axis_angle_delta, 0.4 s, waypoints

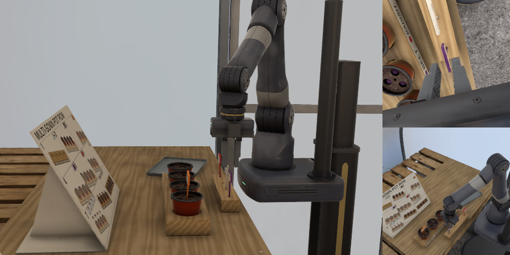R 271 333 132, 1 1 -100, -100 2 -1, 20. Base. Camera 501 1541 447, -10 -98 -18, -100 10 2

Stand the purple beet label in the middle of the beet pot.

position: -0.2 -0.1 -4.0; rotation: 0.00 0.79 -0.61 2.9
base: 0.0 0.0 0.0
